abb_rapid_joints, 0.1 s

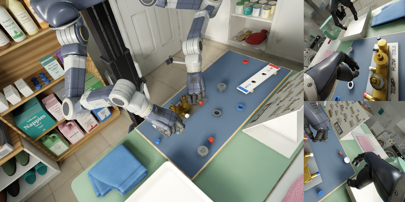R joints 46 48 -62 93 51 -76 -9, 542 -170 188, 0 0 -100, 82 57 0, 52, tips 15 13 124, 24 80 125, 6 80 126, -10 40 66, -21 39 60. L joints 38 68 -102 96 54 -46 20, 479 30 125, 0 0 -100, -67 74 0, 1, tips 15 -38 124, 24 -53 126, 6 -56 125, -9 -40 66, -21 -39 60. Torso joints 706. Base. Camera 894 -388 780, -62 33 -71, 64 73 -22
T_ROB_R: MoveAbsJ [46.3,47.9,-61.6,92.7,50.7,-75.9,-8.6], vmax, fine, tool0;
T_ROB_R: g_MoveTo 51.9;
T_ROB_R: Set_thumb [15.3,13.4,124.2];
T_ROB_R: Set_index [23.7,80.2,125.4];
T_ROB_R: Set_middle [6.4,80.4,125.7];
T_ROB_R: Set_ring [-9.7,40.4,66.3];
T_ROB_R: Set_little [-21.4,38.7,59.6];
T_ROB_L: MoveAbsJ [37.8,68.2,-101.7,96.3,54.4,-46.0,20.2], vmax, fine, tool0;
T_ROB_L: g_MoveTo 1.4;
T_ROB_L: Set_thumb [15.4,-37.8,124.5];
T_ROB_L: Set_index [23.8,-52.7,125.5];
T_ROB_L: Set_middle [6.2,-55.6,125.0];
T_ROB_L: Set_ring [-9.5,-40.3,66.0];
T_ROB_L: Set_little [-21.4,-39.0,59.8];
Set_torso [706.3];
Set_base [0.0,0.0,0.0];

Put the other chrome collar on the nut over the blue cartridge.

T_ROB_R: g_MoveTo 52.1;
T_ROB_R: Set_thumb [15.5,12.9,124.6];
T_ROB_R: Set_index [23.7,80.0,125.4];
T_ROB_R: Set_middle [6.3,80.2,125.6];
T_ROB_R: Set_ring [-9.7,40.5,65.9];
T_ROB_R: Set_little [-21.2,38.7,59.6];
T_ROB_L: MoveAbsJ [38.5,68.2,-102.0,94.6,56.3,-44.7,17.5], vmax, fine, tool0;
T_ROB_L: g_MoveTo 26.7;
T_ROB_L: Set_thumb [15.4,-22.5,124.5];
T_ROB_L: Set_index [23.8,-70.6,125.6];
T_ROB_L: Set_middle [6.2,-71.0,125.1];
T_ROB_L: Set_ring [-9.5,-40.3,66.1];
T_ROB_L: Set_little [-21.2,-39.0,59.9];
